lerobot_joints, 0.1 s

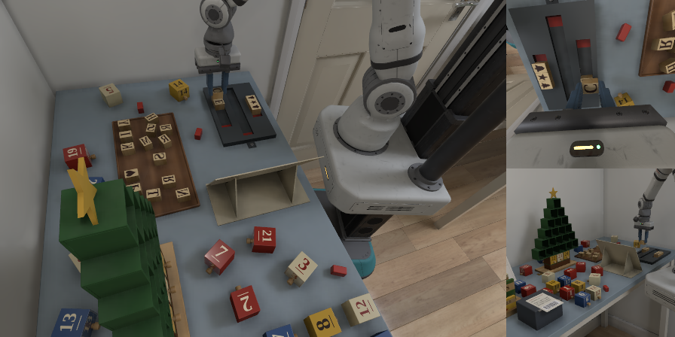R joints 14 19 121 0 40 58, 482 -104 85, 0 0 -100, 95 30 0, 29. Torso joints 434. Base. Camera 462 564 601, -11 -60 -79, -99 4 11
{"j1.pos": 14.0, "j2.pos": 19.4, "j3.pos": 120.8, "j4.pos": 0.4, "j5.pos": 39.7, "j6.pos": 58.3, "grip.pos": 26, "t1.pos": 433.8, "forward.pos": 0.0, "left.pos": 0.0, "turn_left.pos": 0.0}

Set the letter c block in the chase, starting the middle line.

{"j1.pos": 21.7, "j2.pos": 20.1, "j3.pos": 121.9, "j4.pos": -0.5, "j5.pos": 38.1, "j6.pos": 51.6, "grip.pos": 0, "t1.pos": 433.7, "forward.pos": 0.0, "left.pos": 0.0, "turn_left.pos": 0.0}
